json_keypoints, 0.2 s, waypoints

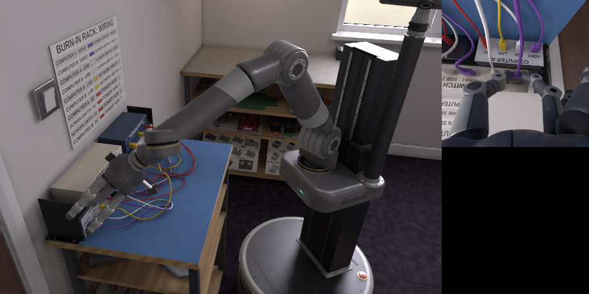R 814 8 110, 61 -37 -70, 51 86 -2, 13, tips 0 -18 174, 30 126 156, 0 19 178, -30 122 160. Base. Camera 811 856 756, -34 -78 -52, -92 38 3
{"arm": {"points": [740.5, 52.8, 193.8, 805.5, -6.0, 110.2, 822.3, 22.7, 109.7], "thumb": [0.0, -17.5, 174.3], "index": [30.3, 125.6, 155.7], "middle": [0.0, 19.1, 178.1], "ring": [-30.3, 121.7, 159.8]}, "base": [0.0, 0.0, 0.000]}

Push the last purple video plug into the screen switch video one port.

{"arm": {"points": [738.3, 54.4, 193.6, 806.8, 1.2, 110.0, 816.9, 18.4, 109.7], "thumb": [0.0, 16.1, 155.9], "index": [30.3, 125.9, 155.5], "middle": [0.0, -34.9, 141.6], "ring": [-30.3, 124.2, 157.4]}}
